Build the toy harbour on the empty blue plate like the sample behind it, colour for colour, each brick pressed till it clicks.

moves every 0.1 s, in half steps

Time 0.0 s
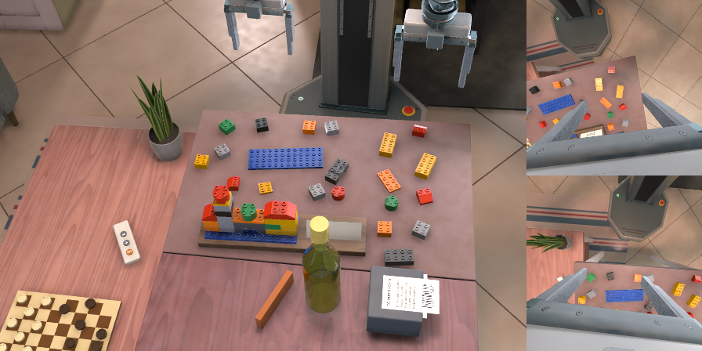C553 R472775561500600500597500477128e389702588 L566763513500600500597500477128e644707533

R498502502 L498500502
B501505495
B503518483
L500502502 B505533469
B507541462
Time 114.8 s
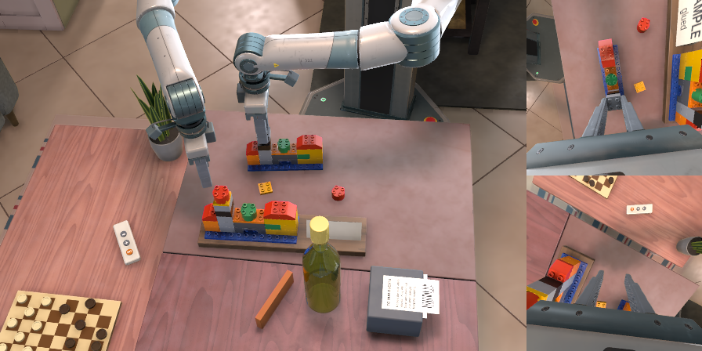C553 R434810491500600500481500598050e412730574 L470802514500600500494500400031e552727512

hold
hold
L498506502
L496512502498498500500
L496518502
L498518502
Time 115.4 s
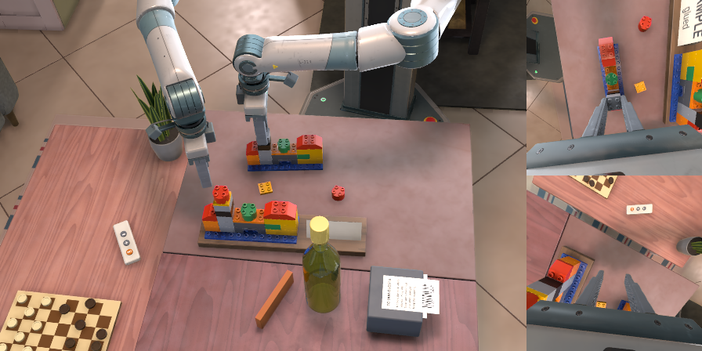C553 R434810491500600500481500598050e412730574 L469804514500600500496500400031e551728512

L500518502500500500500
L500518500
L500522502
L500528502
hold
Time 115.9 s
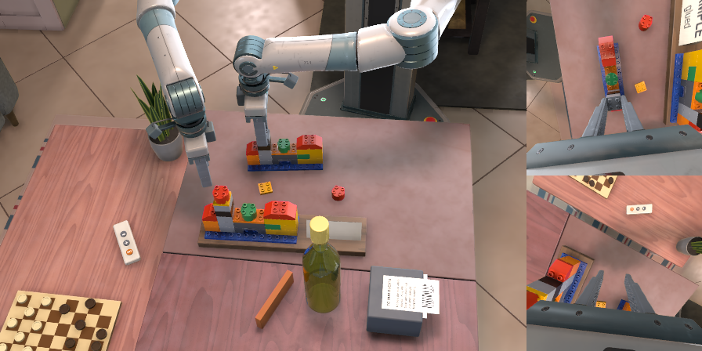C553 R434810492500600500481500598050e412730574 L469805514500600499496499400031e551729512

hold
hold
L500514502
L498502502
L498498502
L498496502500502500500
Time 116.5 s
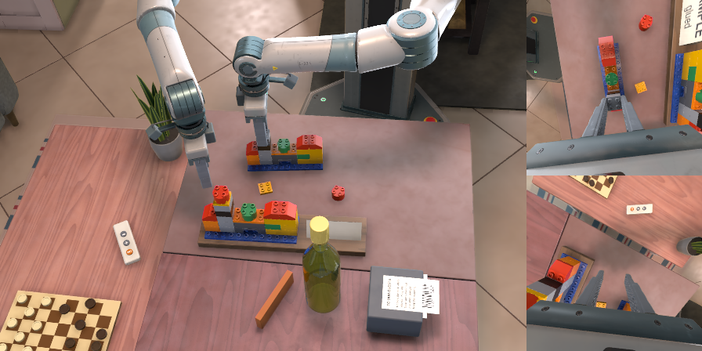C553 R434810491500600500481500598050e412730574 L469805514500600500496500400031e551729512

hold
hold
L500504502
L500512500
L500516502
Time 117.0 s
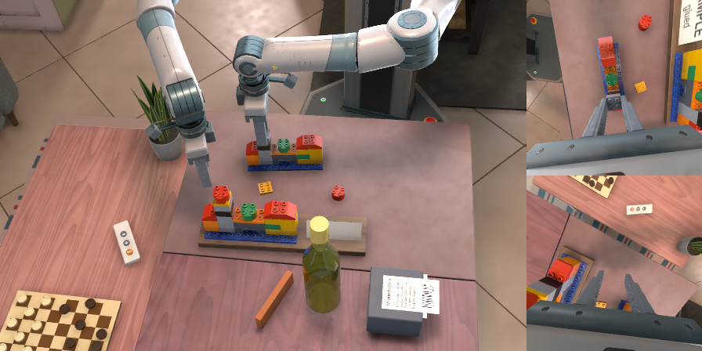C553 R434810491500600500481500598050e412730574 L469805514500600500495500400031e551729512

L498518502
L500524502
L500528502
hold
L500530502
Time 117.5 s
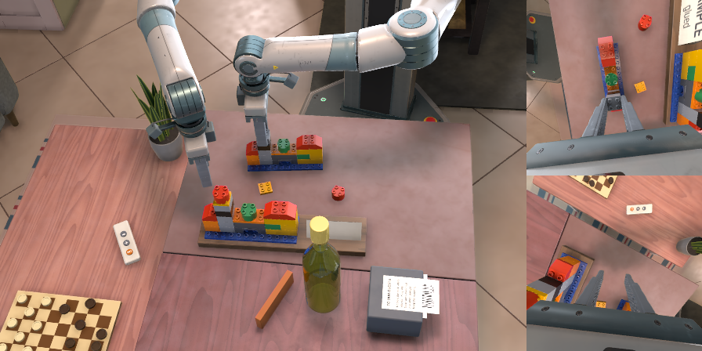C553 R434810492500600500481500598050e412730574 L469805514500600499495499400031e551729512

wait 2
L498514502
L498502502
L498498502
L498496502
hold
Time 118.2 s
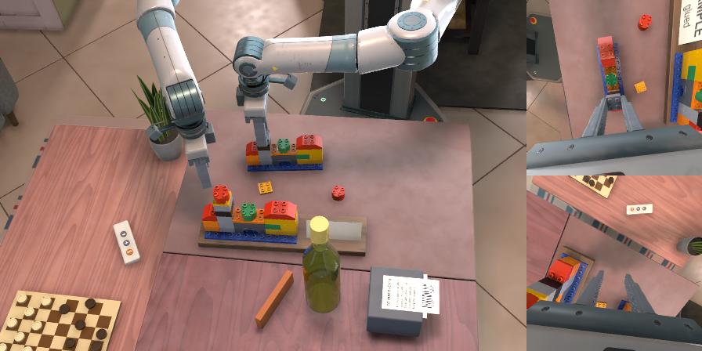C553 R434810491500600500481500598050e412730574 L469805514500600500495500400031e551729512

hold
L498502500
L498506498
L500508500
Re513502485 L502506504e515498492
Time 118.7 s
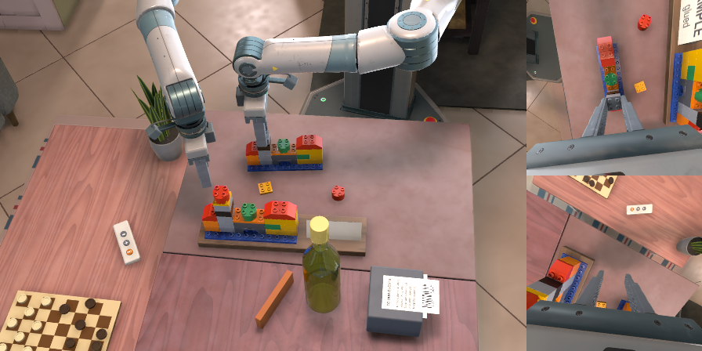C553 R434810491500600500481500598050e412730574 L469805513500600500495500400031e551729512

L501504506
L499502506
L494502505
L494504503
L496506500
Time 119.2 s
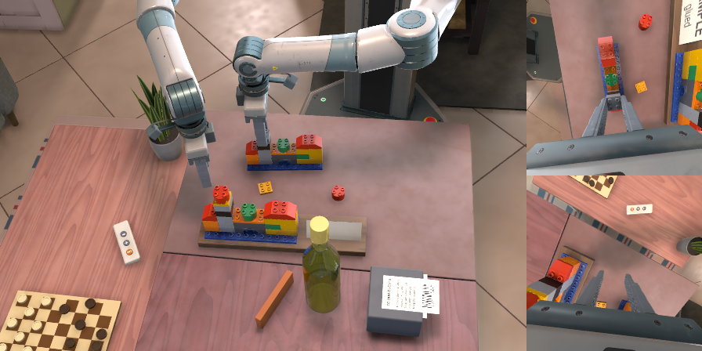C553 R434810491500600500481500598050e412730574 L469805514500600500495500400031e551729513

L500508500
L500514502
L502518502
L502524502
L502524502
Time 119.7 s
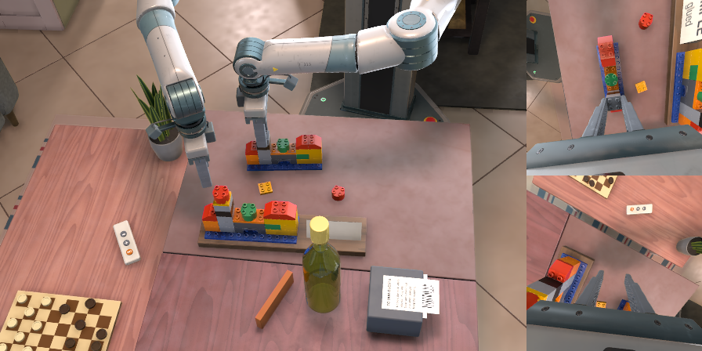C553 R434810491500600500481500598050e412730574 L469806514500600500495500400031e551729512

L502526502
hold
hold
L502508500
L500494500
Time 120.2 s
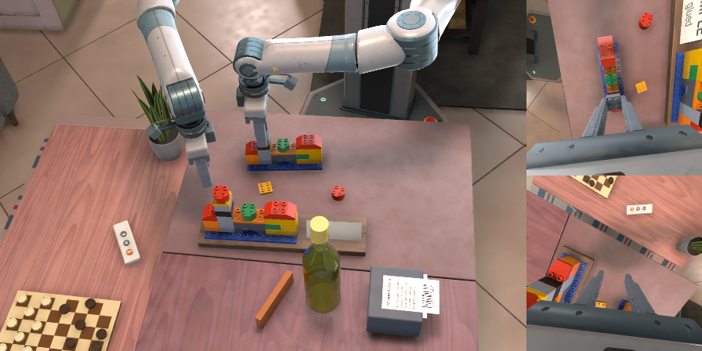C553 R434810491500600500481500598050e412730574 L469806514500600500495500400031e551730512

hold
L498498502500500500510
L498500504500500500506
L498500504500500500509
L498490502
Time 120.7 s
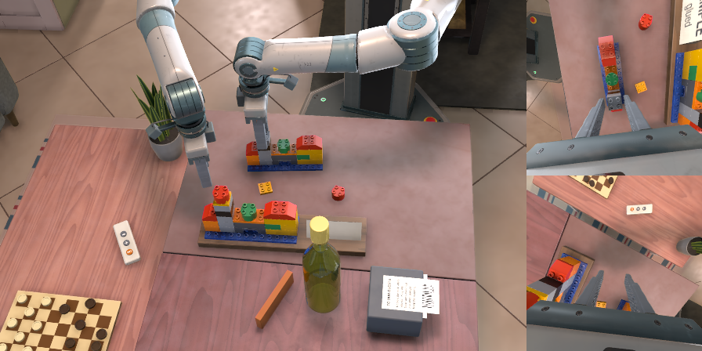C553 R434810491500600500481500598050e412730574 L469805514500600500495500400050e551730512

L500478502
L506456497
L517446490500504500500e531466485
L538456476500510498500e552468479
R500502502 L560480460500518498500
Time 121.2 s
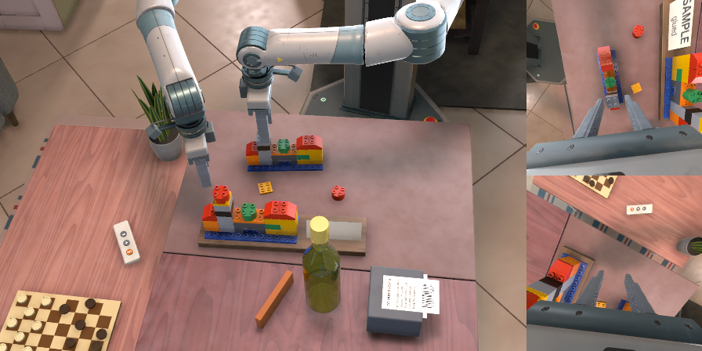C553 R434810491500600500481500598050e412730574 L473796511500600500491500400050e555724511

R508500503 L581512446500524500500
R522496502 L596532436500526500500
R553502503 L604548434500528500500
R581510504e531496471 L604556434500528498500e614532469
R605518506e542500460 L602560434500528498500e608532475
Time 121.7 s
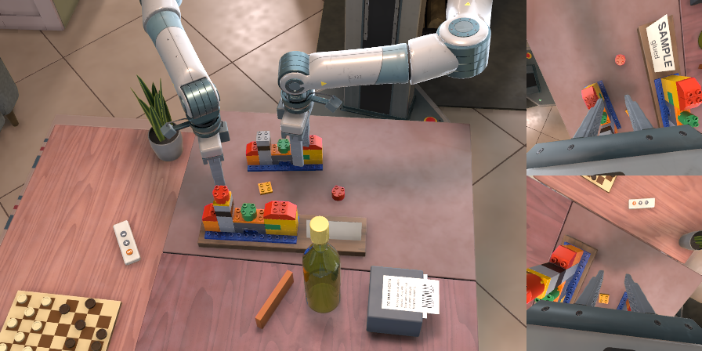C553 R444811491500600500481500598050e413730573 L495804496500600500471500404050e575728503

R619526506e552506453 L598562434500528500500e601534480
R619534506e557512448 L591564443500526500500e593536485
R607536504 L578560450500522500500
R577530505 L553548467500516498500
R547522505 L532534481
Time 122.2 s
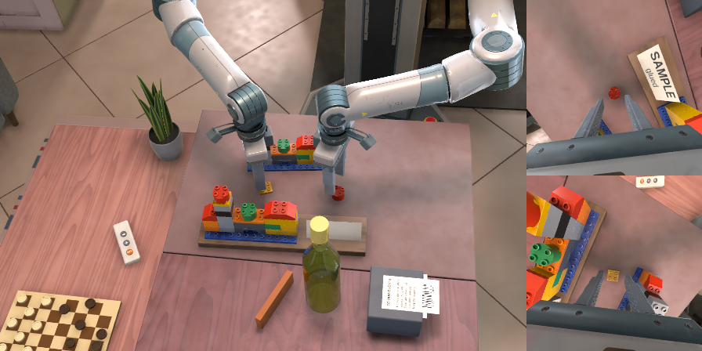C553 R466817492499600500481499598050e422732565 L511816485500600501456500410050e592734500

R520514504 L513518493498504500500
R506508503
hold
hold
hold
R500518502 L498502502
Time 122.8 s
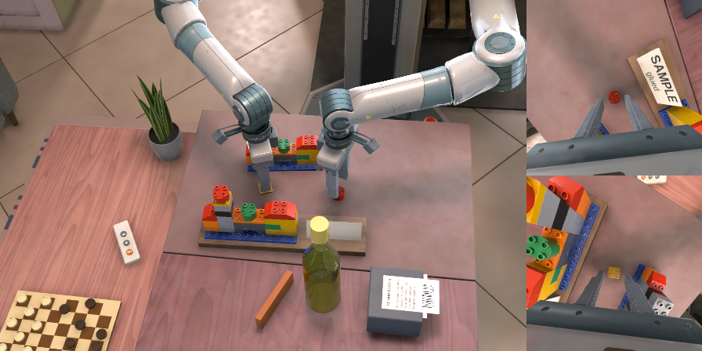C553 R468818492500600500481500598050e423733564 L513818484499600500454500411050e593736500

R500534502
R500544502
R498542502
R498532502
R498522502
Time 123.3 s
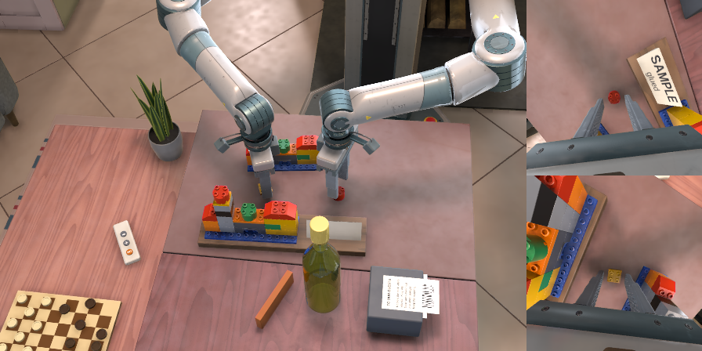C553 R469826492500600501481499598050e424738564 L513818484500600500454500411050e593736500

R498510502
hold
hold
R498502502500500500460
R498502502500500500460
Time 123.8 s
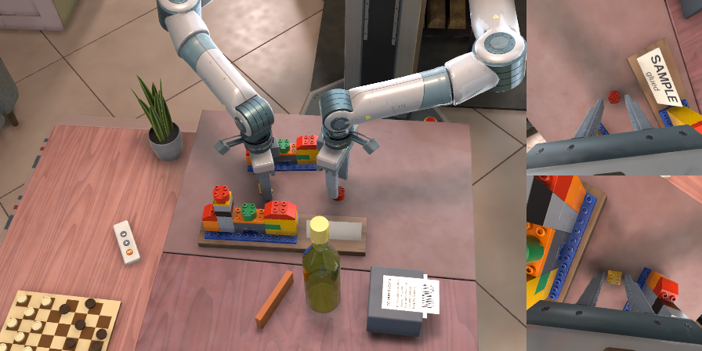C553 R468827492500600500481500598032e424739564 L513818484500600500454500411050e593736500

R500502502500500498468
hold
R498494504
R499484508498502500500
R499460514498504500500
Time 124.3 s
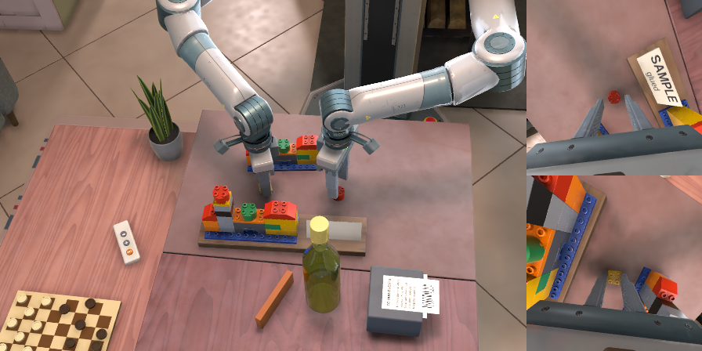C553 R468826492500600500481500598031e423738564 L513818484500600500454500411050e593736500

R500432522500506500500e498454500 Le510504499
R499404530500508500500
R500384538502510500500
R501384548502514500500
R500396560502518500500
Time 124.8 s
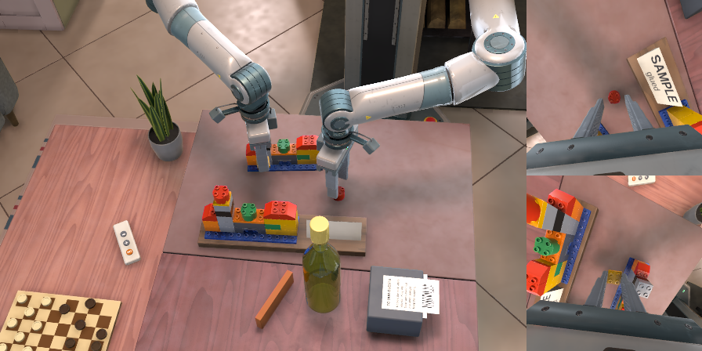C553 R469806498500600499488501599031e418726569 L513818484500600500454500411050e593735500

R501428570502520500500e478452524
R499464576500522500500e478468524
R501494568502520500500
R501512550502514500500
R501514528502508498500
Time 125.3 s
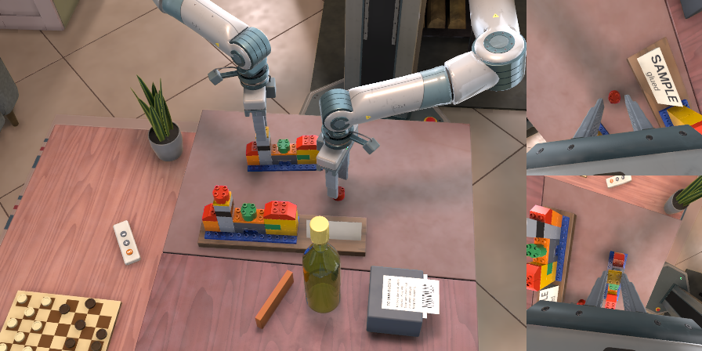C553 R469797512500600500503500600031e411720576 L513818484500600500454500411050e593735500

hold
R499506506500502500500
hold
hold
hold
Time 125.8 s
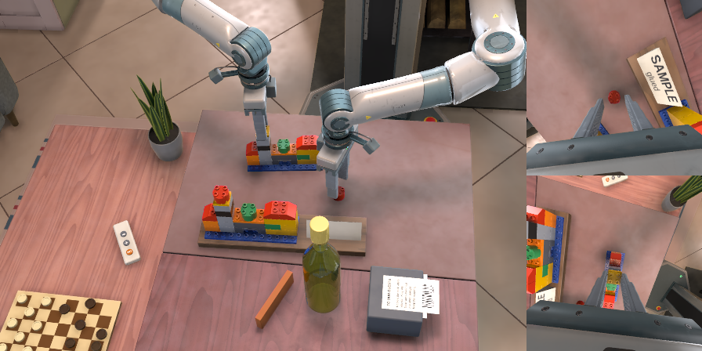C553 R469798514500600500505500600031e410720577 L513818484500600500454500411050e593735500

R498506502 L500516502
R496512500 L500530500
R496518500 L500542500
R498518500 L498538500
R498516502 L498530502
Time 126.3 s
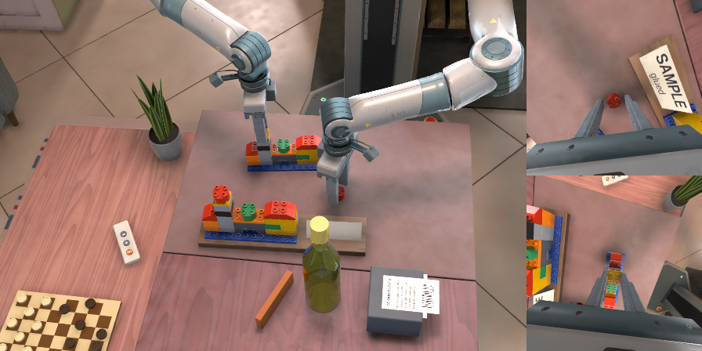C553 R469801513500600500505500600031e410722577 L513825484500600500454500411050e593739501

R498516504 L498520502
R498520504
R499522506
R498520504500502500500
L500502502500500498460
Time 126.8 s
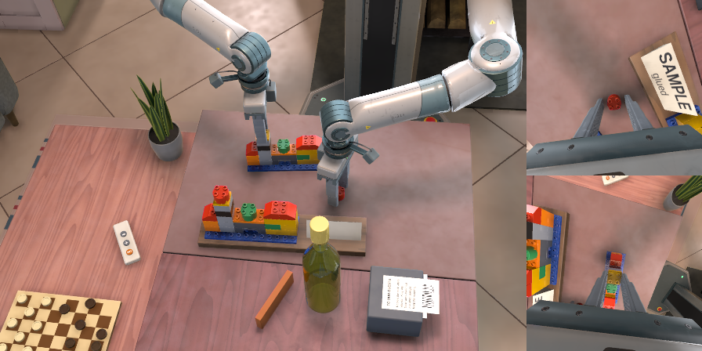C553 R469802513500600500505500600031e410723577 L513826484500600500454500411050e593741501

L500502502500500498460
L498502502500500500460
L498500500500500500490
L498500500500500500490
L498500500500500500490
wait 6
L500502500
hold
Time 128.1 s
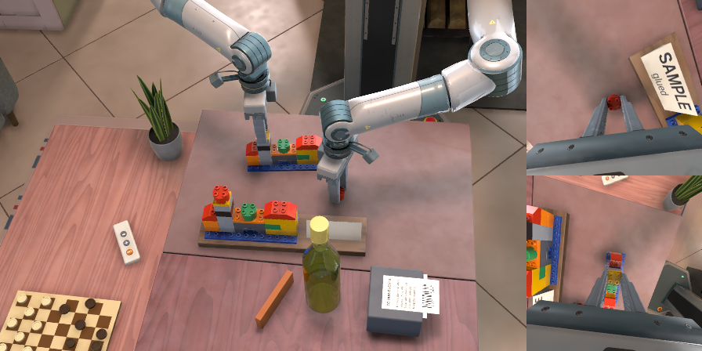C553 R469802513500600500505500600031e410723577 L513826484500600500454500411031e592741501

hold
hold
R498506504
R498496502
hold
R498500502500500500510
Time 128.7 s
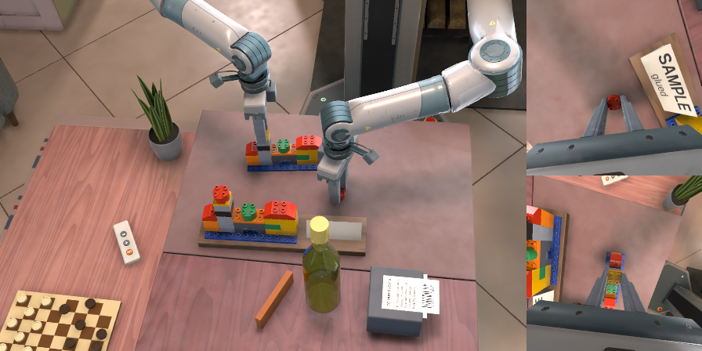C553 R469802513500600500505500600031e410723577 L513827483500600500454500411031e593741501

R500500502500500500506
hold
hold
R498502502500500498513 L498500502
R494496505 L494494505500498500500
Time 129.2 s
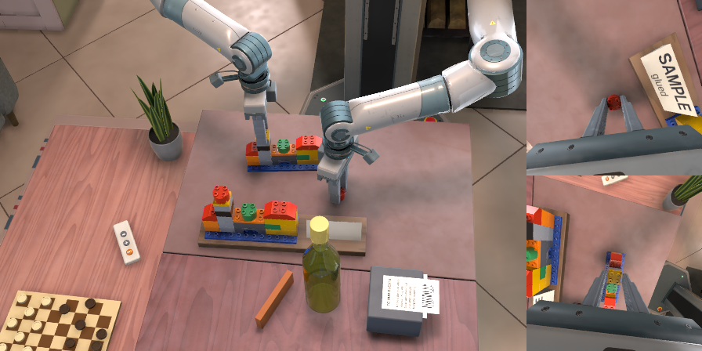C553 R469801513500600500505500600049e410722577 L513827483500600500454500411031e593740501

R488488505 L487482511500496500500
R471478507 L472466521500492500500
R446476507e491478513 L455450531500488500500
R417482510e478488526 L438436542500484498500
R395494512e470492539 L425428552500482498500
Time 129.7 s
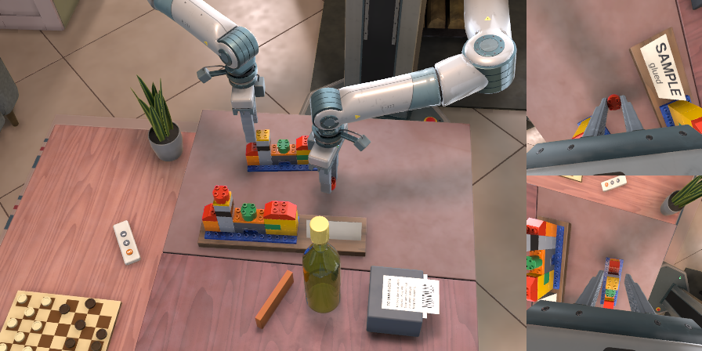C553 R463798514500600500505500600050e406720582 L508820487500600500459500409031e587736501

R381506516 L417424556500480500500
R379512516 L415424558500478500500e439458512
R391518515 L413428559500476500500
R409520511 L409434561500476500500
R435522508 L406444563500476500500
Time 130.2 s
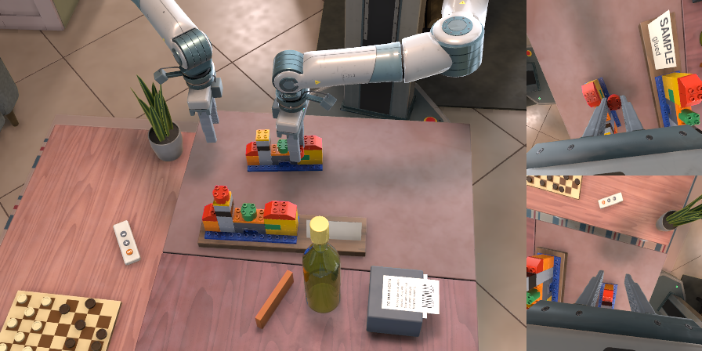C553 R437799517501600500505500600050e397722594 L488802501500600500477500403031e570727505

R458518506 L408454563500476500500
R480512504 L415470558500478500500e432482529
L428484549500482502500
L451498535500488502500
L470506521500492502500
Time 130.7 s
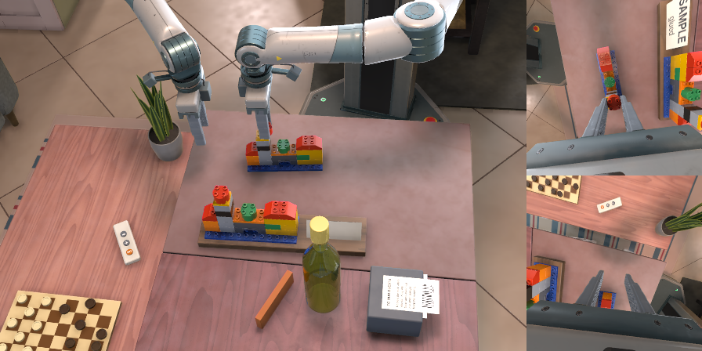C553 R432802518501600500505500600050e396724596 L471795512500600500492500400031e553723512

hold
hold
hold
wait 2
L498508502
L498514502
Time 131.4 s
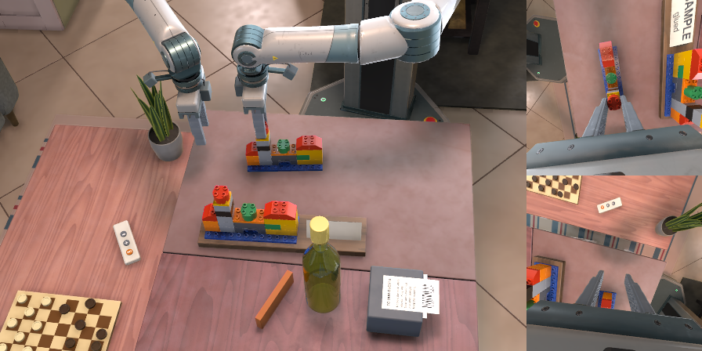C553 R432802517500600500505500600050e396724596 L469797513500600500494500400031e552724512

L498518502
L498518502
L498518502
L498518502
L500522502
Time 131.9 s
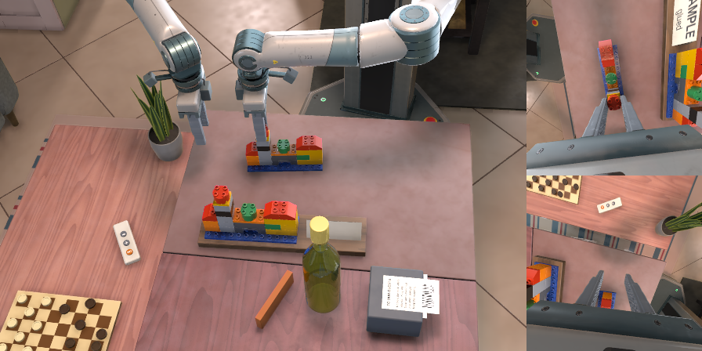C553 R432801518500600500505500600050e396724596 L469799513499600500494500400031e552726512

L500524502
hold
hold
L498508502
L498496502
hold
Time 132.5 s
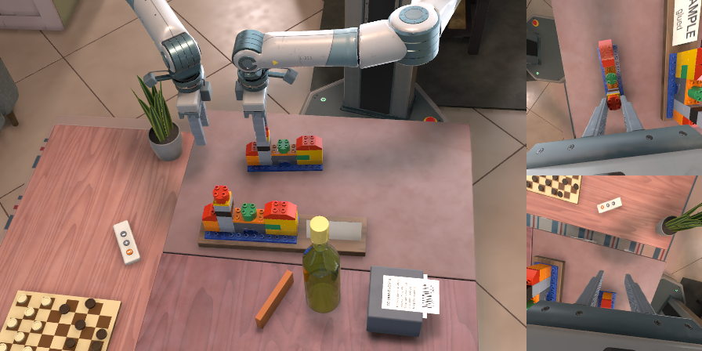C553 R432802518500600500505500600050e396724596 L469799513500600500494500400031e552726512

L498500502500500500510
L500500504500500498507
L498500504500500498510
L498490502
L498476502
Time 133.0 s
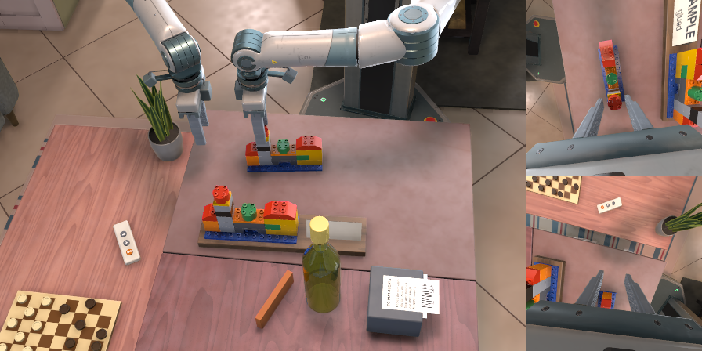C553 R432802517500600500505500600050e396724596 L469799513500600500494500400051e551726513

L500450504e516464494
L503432512
L511432533
L520452556
L530484581
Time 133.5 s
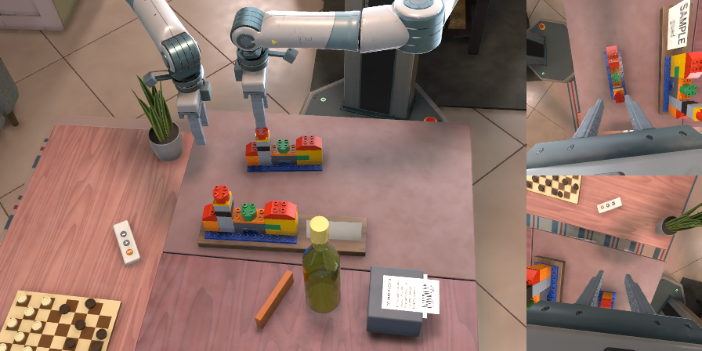C553 R432802517500600500505500600050e396724596 L470787516500600500494500400051e553718512

L538512601500500500500
L541530609e529508485
L538534603e525508488
L530528579
L519520554
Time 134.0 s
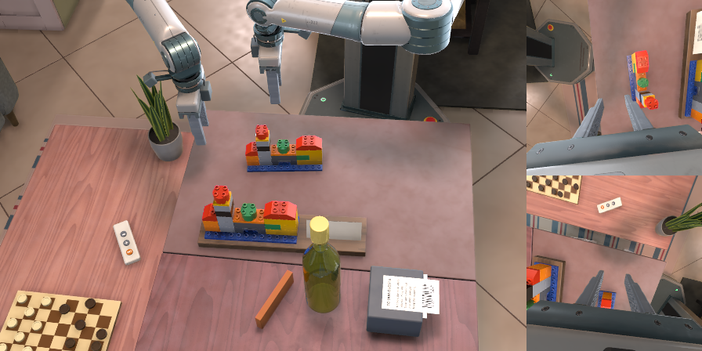C553 R432802517500600500505500600050e396724596 L479790539500600499494499400051e556718511

L509512529
hold
hold
hold
hold
